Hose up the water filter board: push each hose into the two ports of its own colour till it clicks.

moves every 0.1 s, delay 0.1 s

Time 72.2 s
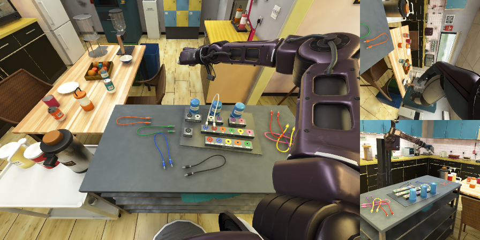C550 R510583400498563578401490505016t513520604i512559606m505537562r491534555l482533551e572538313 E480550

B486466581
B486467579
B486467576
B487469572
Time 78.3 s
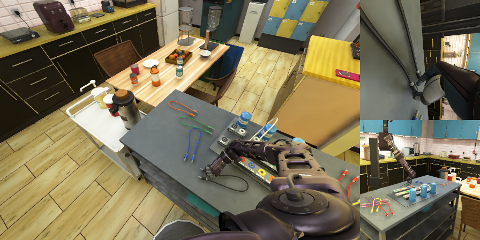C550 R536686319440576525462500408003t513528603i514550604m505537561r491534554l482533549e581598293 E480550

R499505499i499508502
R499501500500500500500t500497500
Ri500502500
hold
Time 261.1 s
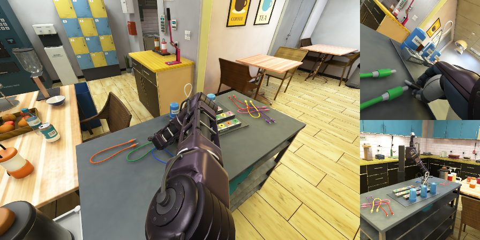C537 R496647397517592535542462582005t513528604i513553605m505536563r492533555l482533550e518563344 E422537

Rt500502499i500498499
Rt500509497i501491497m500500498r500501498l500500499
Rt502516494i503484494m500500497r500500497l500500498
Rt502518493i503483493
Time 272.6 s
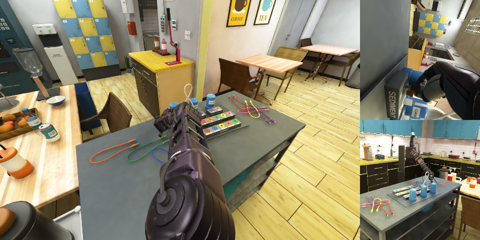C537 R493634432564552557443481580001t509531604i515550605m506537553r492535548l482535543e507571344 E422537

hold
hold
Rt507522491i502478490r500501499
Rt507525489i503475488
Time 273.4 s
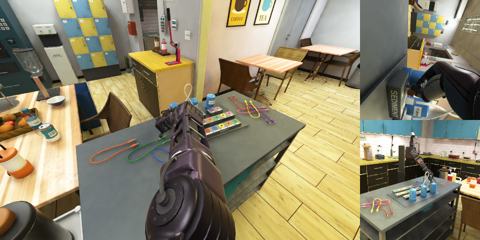C537 R493635431562552559443478579000t509531604i513550605m506537553r492536547l482535543e507572344 E422537

R500508498
R500509497
R501508498
R501509498
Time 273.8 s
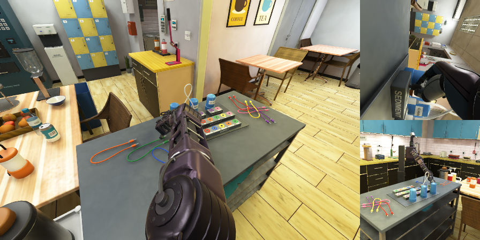C537 R494637431562551560443477579000t509532603i513551605m506537553r492536547l482535543e506573344 E422537

R501511498
R500513498t508526487
Rt508526487
hold
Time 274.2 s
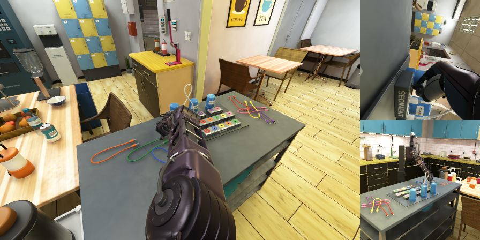C537 R494638432562550560443476579000t506534602i513553605m506537553r492536547l482535543e505575344 E422537

R501508499
hold
hold
R501499500t510524489i506470485
R500495501t510521490i505472487
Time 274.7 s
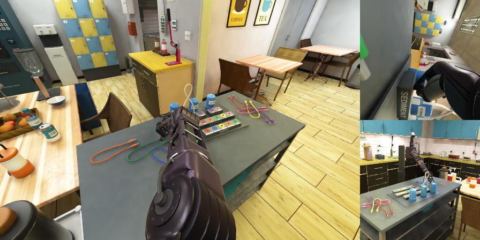C537 R494639431562551560443477579000t505535602i513553606m506537553r492536547l482535543e505575344 E422537

R500495501t509520491i505474488
Ri504477490
R501497499t506521491i503478490
Rt506520491i503479491
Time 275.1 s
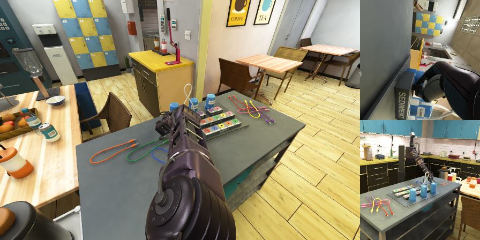C537 R493638431562552559443478579000t508532603i513551605m506537553r492536547l482535543e506574343 E422537

Rt505519492
Ri499480491
Rt505519492i498479490
Ri496480491
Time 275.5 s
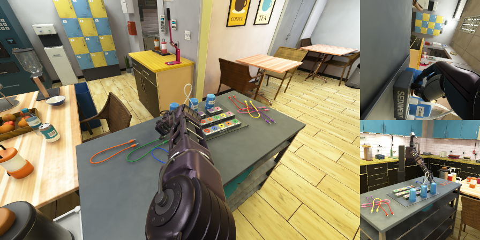C537 R493637431562551559443477579000t510532603i521550606m506537553r492536547l482535543e506574344 E422537

R500499499t505518492i494483492
Ri500481492
R502495500i502481492
hold
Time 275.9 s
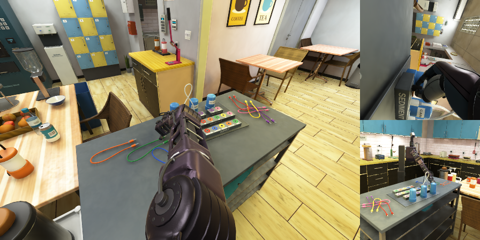C537 R493638431562552559443478579000t507531603i514549605m506537553r492536547l482535543e506574343 E422537

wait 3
Rt503511497i500491496
Rt499500500i499500500
Rt500498500i500502500
Rt500496500i500504500
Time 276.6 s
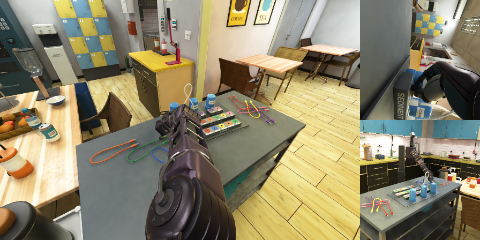C537 R493638431562552559443478579001t508529604i517549605m506537553r492536547l482535543e506573343 E422537

Rt502493500i500507500m500499502r500500501l500500501
Rt503493500i499508500m500500505r500497503l501499504
Rt503495500i497506500m500499506r500498505l500499503
Ri497502500m499499506r500499503l501499505
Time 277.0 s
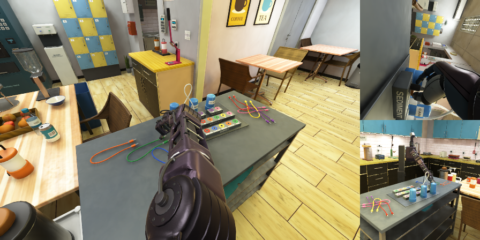C537 R493637431562551559443478579010t510523604i516556605m506537555r492535548l482535544e506573343 E422537

R497498496t502499500m499500504r500500502
R493495492m500500503r500501503l500499503
R489492488i499500500l500499502
R486489485m500500501r500500503l500500501
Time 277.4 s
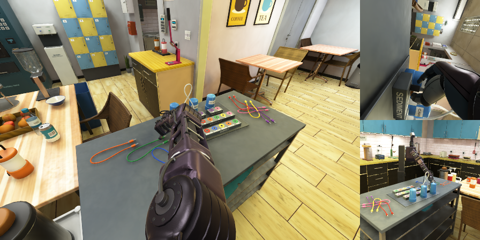C537 R492637430562551559443478579014t512521604i513558605m505536561r492534552l482533548e507572343 E422537

R483488483l500500501
R483488482
R484490483
R487491486
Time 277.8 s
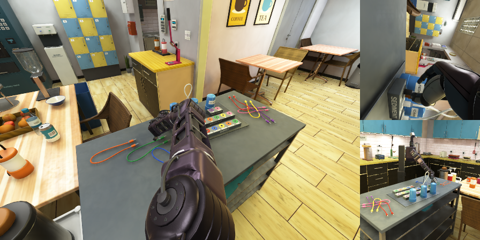C537 R485632424562551559443478579014t513521604i513558605m505536562r492534555l482533550e509569344 E422537

R492494491r500500501
hold
R499499498
hold
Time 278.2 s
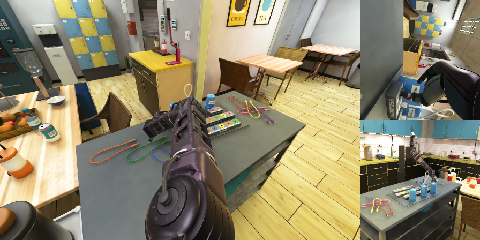C537 R482630420562551559443478579014t513521604i513558605m505536562r492534556l482533550e510567344 E422537

hold
R498499498t500499500i500501500
R490498493499497500500
R480496486497493501500
R471494480495490501500
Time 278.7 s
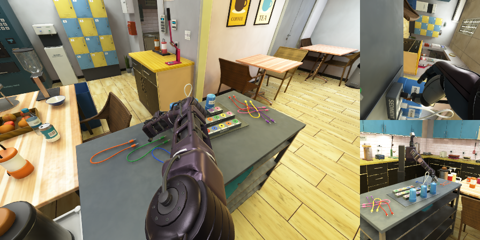C537 R480630419561552560442478578015t513520604i513559605m505536562r492534556l482533550e510567344 E422537

R465491477494487500500
R463488476494486500500
R463485476494486500500
R467478479494487500500
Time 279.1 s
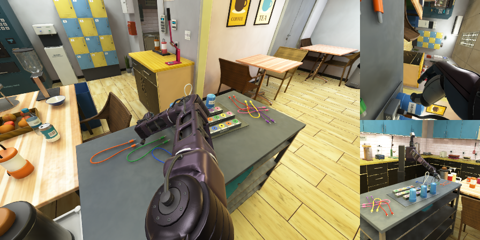C537 R466626410550557565429484569015t512520604i513559605m505536562r492534556l482533550e512565344 E422537

R472470483494487499500
R480462487494486499500
R487456491495486499500
R492453493495486499500
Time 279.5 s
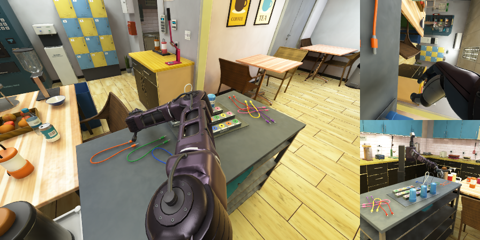C537 R453612403536563569415491552015t512520604i513559605m505536562r492534556l482533550e518559344 E422537

R494453495494487498500e519492497
R495452496494487498500e516495497
R496453496495487498500e512497497
R497460497496488498500
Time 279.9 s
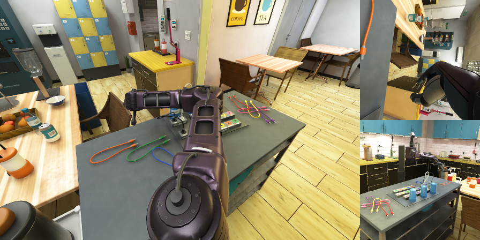C537 R450595401525568569408496538015t512520604i513559605m505536562r492534556l482533550e524556343 E422537

R499470497497491497500
R499483498498495498500
R499494499
hold
